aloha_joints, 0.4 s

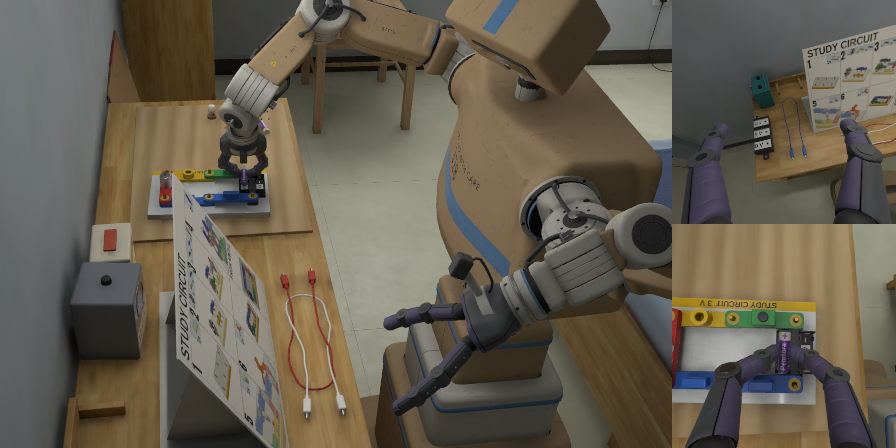R joints 113 11 -136 77 -78 17 -31, 460 -346 72, -3 -44 -90, -100 5 1, 6, tips 0 -11 146, 0 11 146. L joints 68 128 -28 144 -50 13 -146, 324 444 327, 81 -4 -58, -14 -98 -12, 126, tips 0 75 146, 0 -74 147. Torso joints 398. Base. Camera 532 1069 1016, -15 -78 -60, -99 15 5
[1.191, 2.238, -0.491, 2.515, -0.868, 0.226, -2.541, 1.00, 0.000, 0.075, 0.146, 0.000, -0.074, 0.147, 1.981, 0.194, -2.373, 1.337, -1.369, 0.302, -0.536, 0.05, 0.000, -0.011, 0.146, 0.000, 0.011, 0.146, 0.398, 0.000, 0.000, 0.000]

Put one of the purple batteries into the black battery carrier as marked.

[1.191, 2.238, -0.492, 2.515, -0.868, 0.226, -2.542, 1.00, 0.000, 0.075, 0.146, 0.000, -0.074, 0.147, 1.987, 0.266, -2.345, 1.367, -1.320, 0.303, -0.562, 0.00, 0.000, 0.001, 0.140, 0.000, -0.007, 0.138, 0.398, 0.000, 0.000, 0.000]
